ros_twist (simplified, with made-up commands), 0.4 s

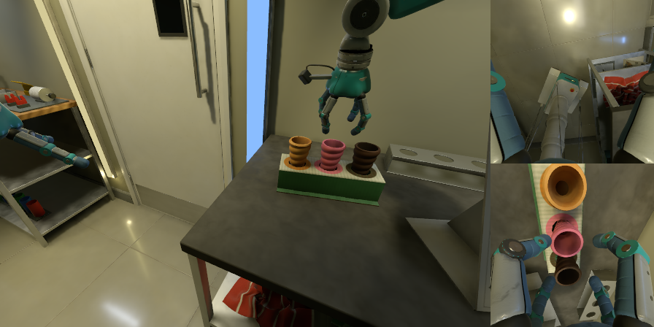R 448 -474 183, 9 -15 -98, 2 -99 16, 70, tips 0 -42 123, 41 0 123, 0 42 124, -42 0 123. L 565 130 166, 0 0 -100, 94 -34 0, 126, tips 0 105 99, 104 0 100, 0 -104 100, -104 0 101. Base. Head -30 32. Camera 154 -46 361, 73 -43 -52, -51 -86 0

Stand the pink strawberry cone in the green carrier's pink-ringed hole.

finished: true
